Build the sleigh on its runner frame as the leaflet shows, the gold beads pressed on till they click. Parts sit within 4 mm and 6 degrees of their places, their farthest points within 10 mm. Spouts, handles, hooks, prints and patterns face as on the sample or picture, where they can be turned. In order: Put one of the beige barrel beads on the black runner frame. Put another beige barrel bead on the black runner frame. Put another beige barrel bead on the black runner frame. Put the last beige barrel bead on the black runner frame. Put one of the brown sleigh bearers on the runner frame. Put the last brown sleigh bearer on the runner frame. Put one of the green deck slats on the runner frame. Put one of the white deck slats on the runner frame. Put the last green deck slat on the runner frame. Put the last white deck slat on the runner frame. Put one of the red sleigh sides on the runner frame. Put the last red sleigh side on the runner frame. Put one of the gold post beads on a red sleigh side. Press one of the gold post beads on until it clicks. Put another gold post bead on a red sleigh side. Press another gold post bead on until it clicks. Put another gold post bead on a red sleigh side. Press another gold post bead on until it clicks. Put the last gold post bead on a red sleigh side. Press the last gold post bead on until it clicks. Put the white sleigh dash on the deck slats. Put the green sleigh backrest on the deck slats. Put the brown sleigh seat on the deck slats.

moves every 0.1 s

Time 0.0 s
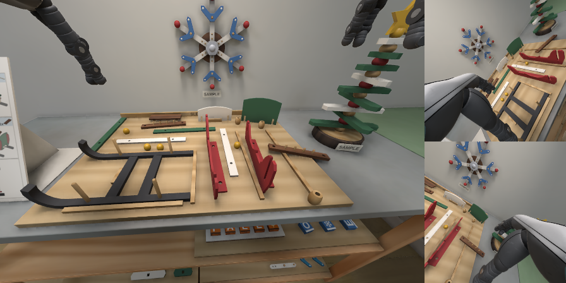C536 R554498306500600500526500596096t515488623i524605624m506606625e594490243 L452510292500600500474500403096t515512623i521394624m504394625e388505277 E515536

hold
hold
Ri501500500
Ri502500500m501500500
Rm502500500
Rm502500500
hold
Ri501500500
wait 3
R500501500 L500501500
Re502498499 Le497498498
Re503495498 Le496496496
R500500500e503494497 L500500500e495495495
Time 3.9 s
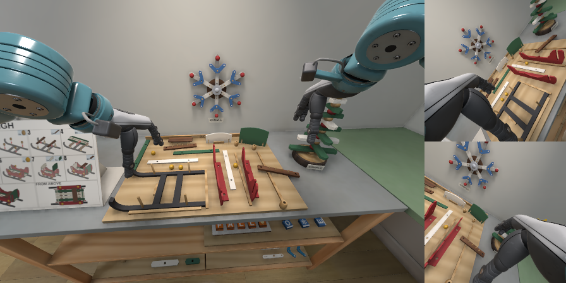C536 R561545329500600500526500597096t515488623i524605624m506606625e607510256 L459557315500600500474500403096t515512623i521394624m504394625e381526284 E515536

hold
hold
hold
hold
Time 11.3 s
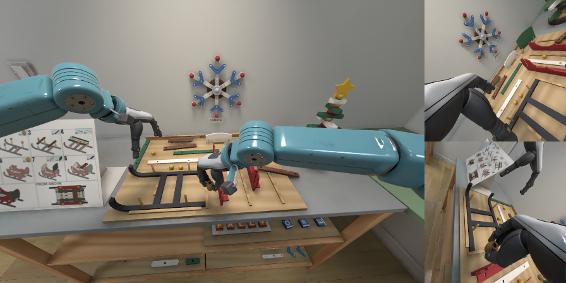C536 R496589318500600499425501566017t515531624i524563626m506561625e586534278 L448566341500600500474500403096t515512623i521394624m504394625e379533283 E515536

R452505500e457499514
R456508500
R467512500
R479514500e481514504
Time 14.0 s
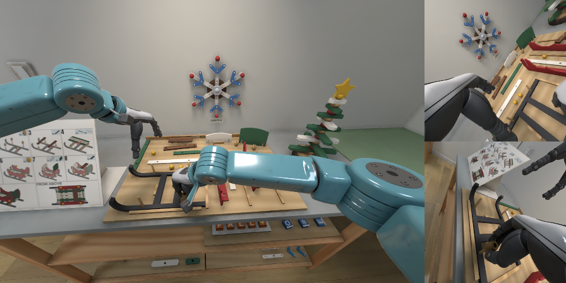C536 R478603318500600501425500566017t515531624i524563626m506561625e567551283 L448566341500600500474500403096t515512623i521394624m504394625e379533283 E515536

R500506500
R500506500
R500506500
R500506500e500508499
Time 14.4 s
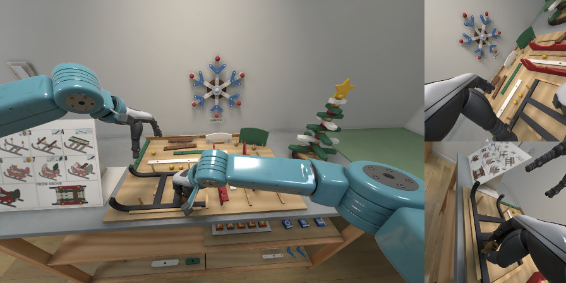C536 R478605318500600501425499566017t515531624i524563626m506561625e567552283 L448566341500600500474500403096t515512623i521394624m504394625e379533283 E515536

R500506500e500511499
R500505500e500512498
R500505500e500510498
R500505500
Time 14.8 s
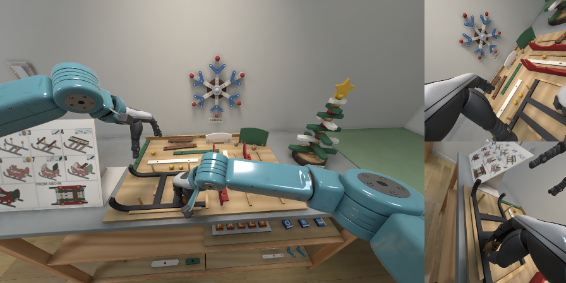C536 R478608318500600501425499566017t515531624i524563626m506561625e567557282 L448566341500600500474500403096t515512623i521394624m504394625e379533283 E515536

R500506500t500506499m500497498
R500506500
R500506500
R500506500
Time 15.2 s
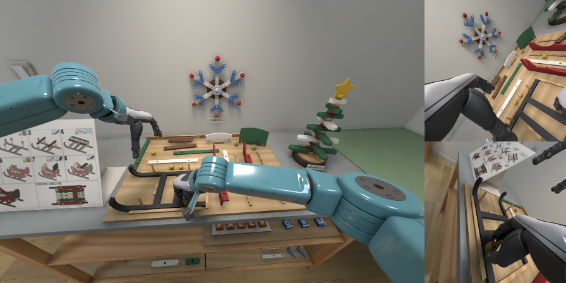C536 R478610318500600501425499566017t515530624i524563626m506561624e567558282 L448566341500600500474500403096t515512623i521394624m504394625e379533283 E515536

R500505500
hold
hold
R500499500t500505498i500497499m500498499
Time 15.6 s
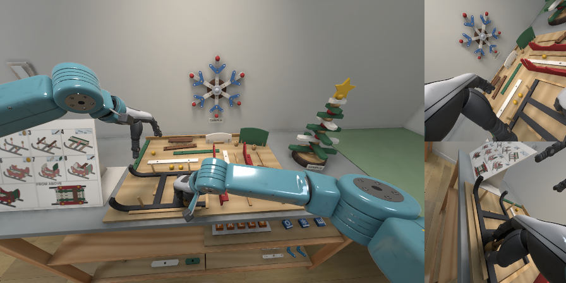C536 R478611318500600501425499566017t515530624i524563626m506561624e567559282 L448566341500600500474500403096t515512623i521394624m504394625e379533283 E515536

Rt500502500i500499500m500499500
R500498500t500499500i500501500m500501500
Rt500499500i500501500
R500498500t500498500i500502500m500502500
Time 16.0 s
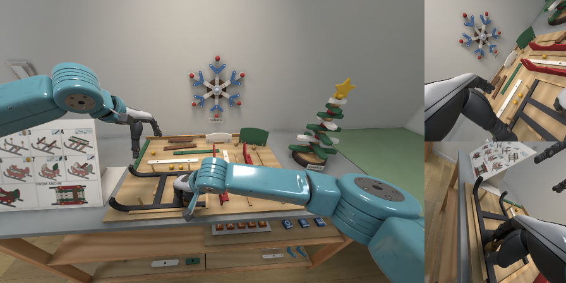C536 R478611318500600501425499566020t515529625i524564626m506562624e567559282 L448566341500600500474500403096t515512623i521394624m504394625e379533283 E515536

Rt500498500i500503500m500503500
R500499500t500495500i500506500m500506500
Rt500492500i500508500m500509501
hold
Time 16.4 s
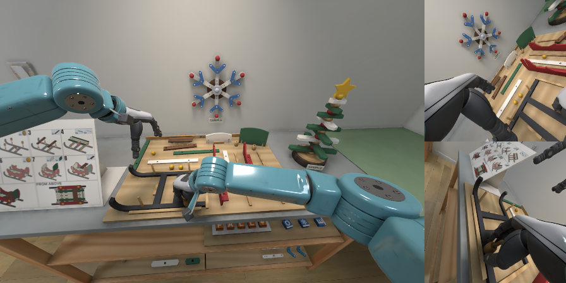C536 R478610318500600501425499566031t515524625i524570626m506568625e567558282 L448566341500600500474500403096t515512623i521394624m504394625e379533283 E515536

Rm500505501
hold
R501494501
R502481503500499500500
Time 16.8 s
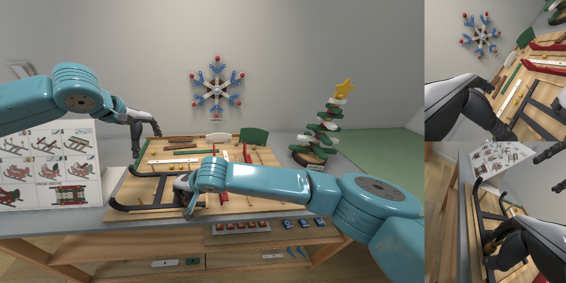C536 R478609318500600501425499566038t515520624i524573626m506573625e567558282 L448566341500600500474500403096t515512623i521394624m504394625e379533283 E515536

R506470509500498500500
R511463519500496500500
R518464529500494500500
R522470536500492500500
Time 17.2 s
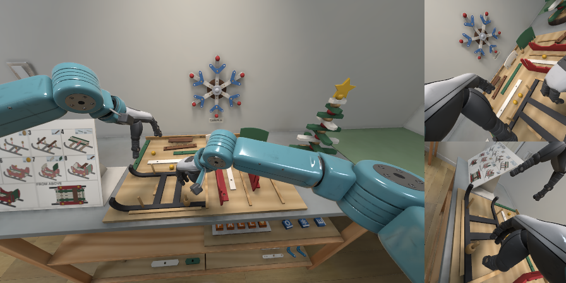C536 R483595326500600501421499562038t515520624i524573626m506573626e569550283 L448566341500600500474500403096t515512623i521394624m504394625e379533283 E515536

R525477540500491500500
R526483542500491500500
R526488543500491500500e488490502
R526492542500491500500e481484503
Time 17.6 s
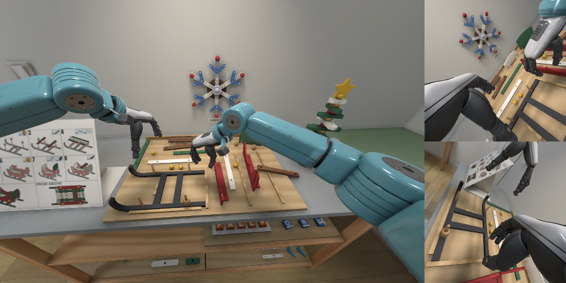C536 R494587343500600500414500551038t515520624i524573626m506573626e567547283 L448566341500600500474500403096t515512623i521394624m504394625e379533283 E515536

R523494536500492500500e476484503
R513497521501496500500
hold
R501500501
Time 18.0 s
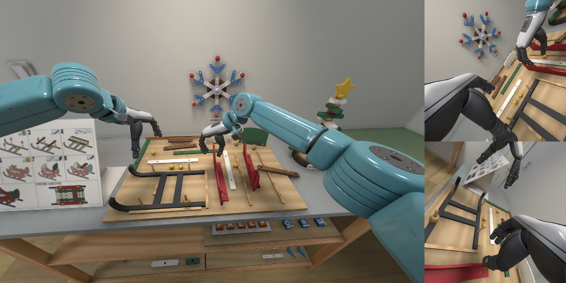C536 R500585353499600500410499544038t515520624i524573626m506573626e561542284 L448566341500600500474500403096t515512623i521394624m504394625e379533283 E515536

hold
R501501500
R502501499 L502500500 B500500501
R504500499 L504500500500501500500 B501501502
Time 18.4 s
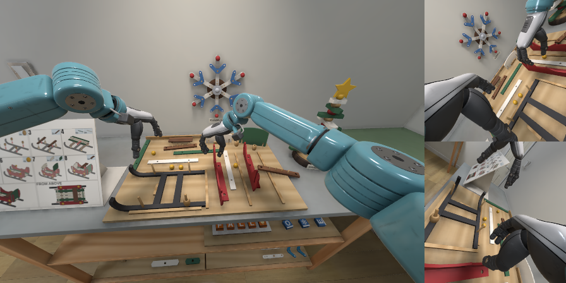C536 R501585353499600501410499545038t515520624i524573626m506573626e561543284 L449566341500600500474500404096t515512623i521394624m504394625e379533283 E515536

R505500498500501500500 L505500499 B502501504
R506500498 L506501500500501500500 B502502505
R508500497500501500500 L508500499500502500500 B502502506
R511500496500502500500 L509500499 B503503508
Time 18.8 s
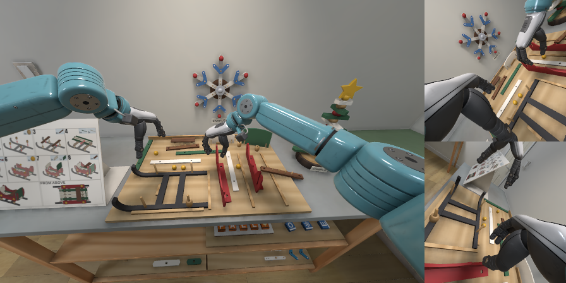C536 R504585351500600501411499546038t515520624i524573626m506573626e566543283 L452566340500600500471500404096t515512623i521394624m504394625e381533285 E515536

R512500495500502500500 L511500499500502499500 B503503510
R513500495500502500500 L513500499500502500500 B504503510
R515500493500502500500 L515499497500502500500 B504504511
R518500493499503500500 L516500497500503500500 B505505513
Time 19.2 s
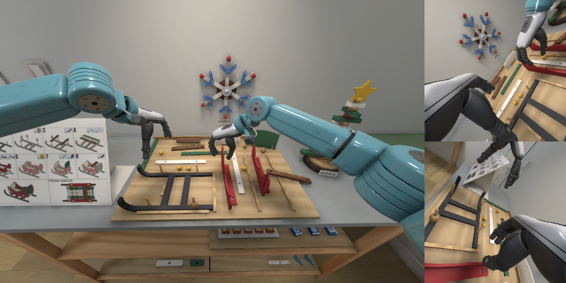C536 R510585349500600501413499549038t515520624i524573626m506573626e574543282 L458566339500600500469500405096t515512623i521394624m504394625e383532288 E515536

R518500492499503500500 L517500497500503500500 B505505514
R519500491500503500500e524496493 L518500497500503500500e510493509 B505505515
R521500490500503500500 L520500496500504500500e510493509 B506505516
R522500489500504500500 L521500496500504500500e511493510 B506506518
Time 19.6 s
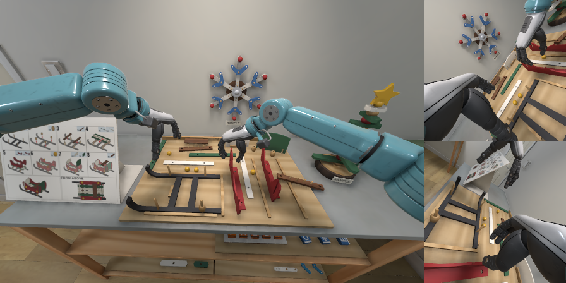C536 R517585345500600501415499553038t515520624i524573626m506573626e584542279 L465566338500600500464500407096t515512623i521394624m504394625e387529292 E515536

R523501489500504500500 L522501496500504500500 B506506519
R523500487500504500500 L522500495500504499500 B507506519
R525500486500504500500 L524500493500504500500 B507507519
R526500486499504500500 L525500494500504500500 B507507520
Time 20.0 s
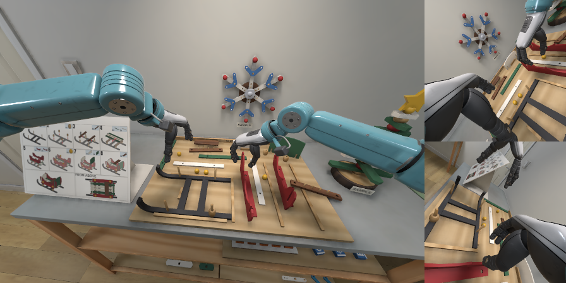C536 R529586339500600501419499559038t515520624i524573626m506573626e596543272 L476566336500600500458500409096t515512623i521394624m504394625e394527297 E515536

R525500485499504500500 L525500493500504500500 B508507521
R526500484500504500500 L526499492500505500500 B508507522
R527500483500505500500 L527500492500505500500 B508508523
R527500482499505500500e524496479 L526500491500505499500 B508508523
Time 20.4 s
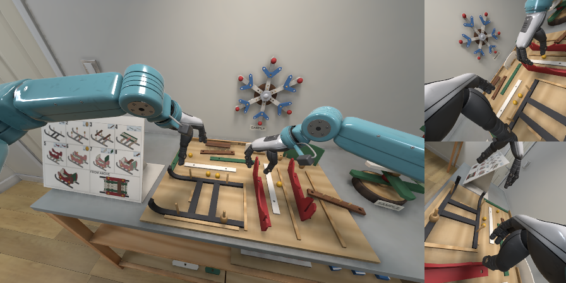C536 R539586333500600501423499563038t515520624i524573626m506573626e606543266 L486566333499600500453500412096t515512623i521394624m504394625e401525302 E515536

R526500481499505500500 L526500490500505499500 B508508523
R527500481500505500500e513499488 L527500490500505500500e522492510 B509508524
R527500480500505500500e522499475 L528500489499505500500e523491509 B509508524
R527500479500505500500 L527500489499505500500 B509508524
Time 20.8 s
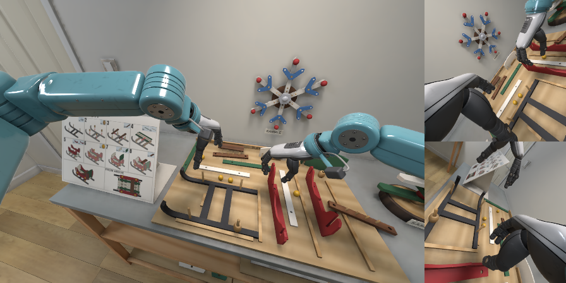C536 R552585323500600501428499570038t515520624i524573626m506573626e617542253 L499566327500600500446500416096t515512623i521394624m504394625e411522306 E515536

R526499478500505500500 L527500487500505500500 B508508524
R526500478500505500500 L527500487500505500500 B508508524
R526501478499505500500 L526500487500505500500 B508508524
R525500478499504500500 L526500487500505499500 B509508524
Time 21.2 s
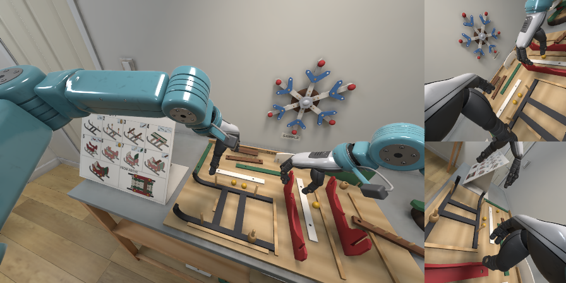C536 R563585314500600500434499575038t515520624i524573626m506573626e625542241 L510566322499600500439500420096t515512623i521394624m504394625e422521310 E515536

R523500478500504500500 L525500487500505499500 B509508523
R523500478500505500500 L525500486500505500500 B508508523
R522500477499505500500 L524500485500504500500e523494502 B508508522
R521500477499504500500 L523500485500504500500 B508508522
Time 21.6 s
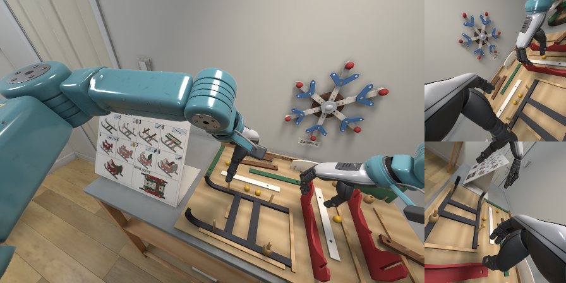C536 R572586304500600500439499579038t515520624i524573626m506573626e630542227 L521566316500600500434500425096t515512623i521394624m504394625e432520312 E515536

R520500478500504500500 L522500487500504500500 B508507522
R520501479500504500500 L521500487500505500500 B507507521
R519500479500504500500 L521500486500505500500 B507507520
R517499479500504500500 L519500485500504500500 B507507519
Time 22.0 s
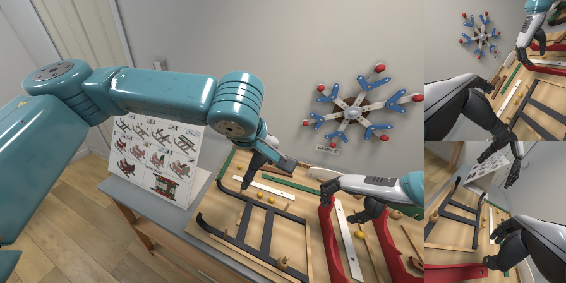C536 R581586295500600501444499583038t515520624i524573626m506573626e633542214 L530566310499600500429500429096t515512623i521394624m504394625e441519312 E515536

R516500480500504500500 L518500487500503499500 B507506518
R515500481499504500500 L517500488500504499500 B506506517
R514500481499503500500 L516500487500504500500e516496497 B506505517
R513500482500503500500 L515499487500503500500 B506505516
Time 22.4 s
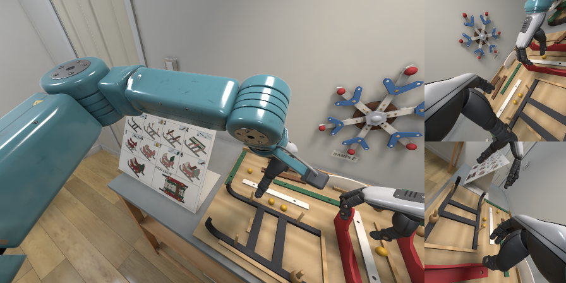C536 R586586287500600500448499585038t515520624i524573626m506573626e633542203 L536566305500600500426500433096t515512623i521394624m504394625e448518312 E515536

R512500484500503500500 L514499489500503500500 B505505514
R511500486500503500500 L513500490500503500500 B504505513
R510500486500503500500 L511500490500502500500 B504504512
R509500487 L510500492500502500500 B504503511
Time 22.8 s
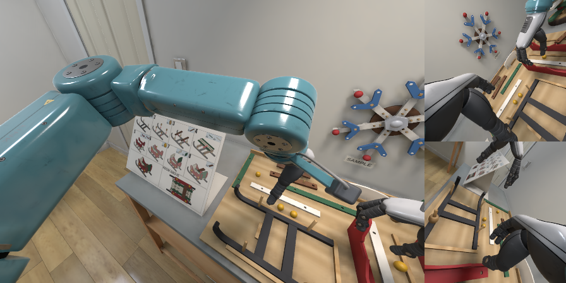C536 R591586281500600501452499588038t515520624i524573626m506573626e631542194 L542566300500600500423500436096t515512623i521394624m504394625e454517311 E515536

R508500489499502500500 L509500493500502500500 B504503510
R506500491 L508500493500502499500 B503503508
R505500492500501500500 L506500494 B502503507
R504500493500501500500 L505500495500501500500 B502502506
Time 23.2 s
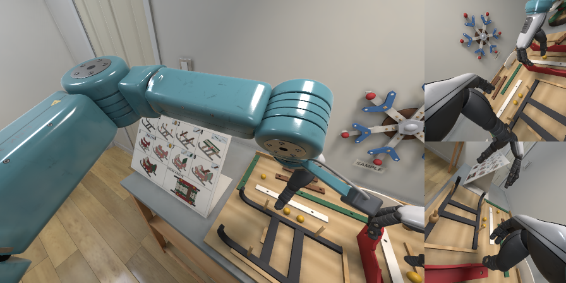C536 R594586277500600500454500589038t515520624i524573626m506573626e630541188 L545566297500600500422500438096t515512623i521394624m504394625e457517310 E515536

R503500495500501500500 L504500497 B502501504
R502500497 L503501499 B501501502
R501500498e500503498 L501500499
Re500504500
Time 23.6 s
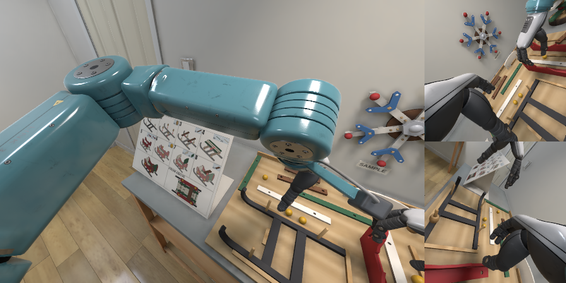C536 R595586275500600500455500589038t515520624i524573626m506573626e629541186 L546566297500600500421500438096t515512623i521394624m504394625e459517309 E515536

hold
hold
hold
hold
E491503
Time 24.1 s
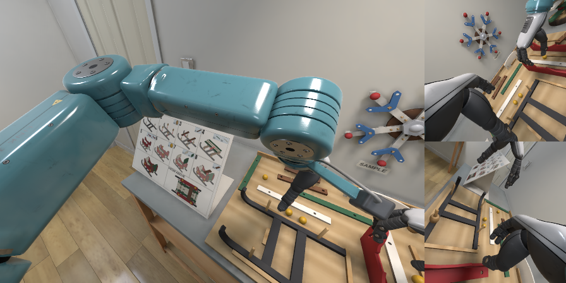C536 R595585275500600500454500589038t515520624i524573626m506573626e629541186 L546566296500600500422500438096t515512623i521394624m504394625e458517309 E515536

E467511
E434522
E402533
E380540
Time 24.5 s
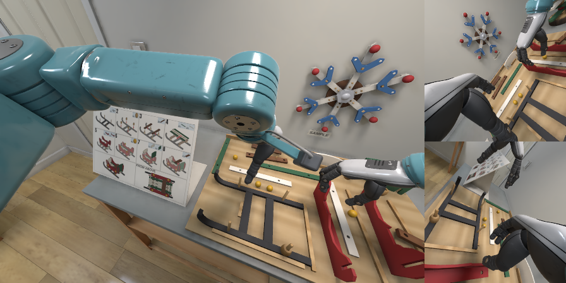C542 R576583302500600500430500571038t515520624i524573626m506573626e635539227 L523563308500600500443500418096t515512623i521394624m504394625e436515294 E498541

E372542
E381539
E404531
E439520
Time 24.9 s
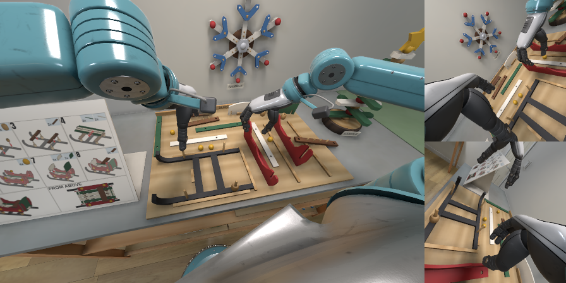C550 R535580330500600500406500533038t515520624i524573626m506573626e621536290 L485560312500600500486500401096t515512623i521394624m504394625e413511261 E471550

hold
hold
hold
hold
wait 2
